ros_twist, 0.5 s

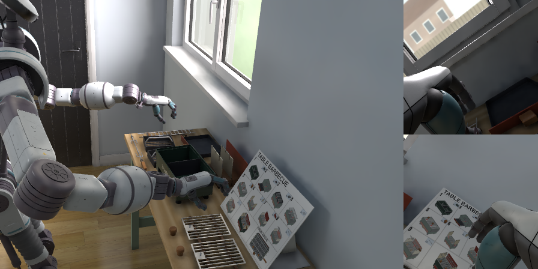R 645 -459 187, 61 -3 -79, 79 -3 61, 72, tips 22 12 153, 30 104 155, 6 104 154. L 754 353 153, 45 1 -89, -89 -1 -45, 36, tips 22 -30 153, 30 -86 155, 6 -86 154. Base. Camera 42 -1601 1053, 38 82 -43, 92 -39 7

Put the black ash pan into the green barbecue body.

right_twist: {linear: {x: 0.000, y: 0.000, z: 0.000}, angular: {x: 0.00, y: 0.00, z: 0.00}}
right_gripper: {position: 0.034}
right_thumb: {thumb_x: 0.000, thumb_y: 0.029, thumb_z: 0.000}
right_index: {index_x: 0.000, index_y: -0.036, index_z: 0.000}
right_middle: {middle_x: 0.000, middle_y: -0.035, middle_z: 0.000}
left_twist: {linear: {x: 0.107, y: -0.144, z: -0.113}, angular: {x: 0.01, y: 0.28, z: -0.03}}
left_gripper: {position: 0.036}
left_thumb: {thumb_x: 0.000, thumb_y: 0.000, thumb_z: 0.000}
left_index: {index_x: 0.000, index_y: 0.000, index_z: 0.000}
left_middle: {middle_x: 0.000, middle_y: 0.000, middle_z: 0.000}
cmd_vel: {linear: {x: 0.000, y: 0.000}, angular: {z: 0.000}}
